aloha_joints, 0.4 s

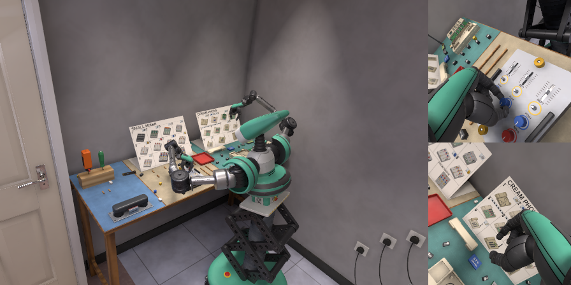R joints 146 78 -97 108 97 -86 21, 472 -331 291, 2 1 -100, 98 18 2, 13, tips 15 28 124, 15 67 126, 7 44 74, -10 40 66, -21 39 59. L joints 91 51 -75 93 120 -88 -76, 474 153 52, 0 0 -100, 48 88 0, 4, tips 15 -32 124, 16 -60 125, 7 -43 72, -10 -40 64, -21 -40 58. Torso joints 191. Base. Camera -560 1319 1065, 52 -72 -45, -78 -62 8
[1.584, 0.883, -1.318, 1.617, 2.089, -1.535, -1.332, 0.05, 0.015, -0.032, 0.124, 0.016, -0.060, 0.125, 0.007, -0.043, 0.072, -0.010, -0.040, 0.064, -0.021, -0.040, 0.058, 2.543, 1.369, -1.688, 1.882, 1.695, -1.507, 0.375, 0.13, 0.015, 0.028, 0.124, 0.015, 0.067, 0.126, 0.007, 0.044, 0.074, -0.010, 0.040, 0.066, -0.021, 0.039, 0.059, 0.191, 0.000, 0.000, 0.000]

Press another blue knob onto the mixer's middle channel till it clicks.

[1.591, 0.882, -1.311, 1.617, 2.094, -1.544, -1.324, 0.00, 0.016, -0.038, 0.122, 0.017, -0.055, 0.124, 0.007, -0.043, 0.067, -0.010, -0.040, 0.061, -0.021, -0.040, 0.055, 2.544, 1.370, -1.688, 1.883, 1.695, -1.507, 0.375, 0.13, 0.015, 0.028, 0.124, 0.015, 0.067, 0.126, 0.006, 0.043, 0.074, -0.010, 0.040, 0.066, -0.021, 0.039, 0.059, 0.191, 0.000, 0.000, 0.000]
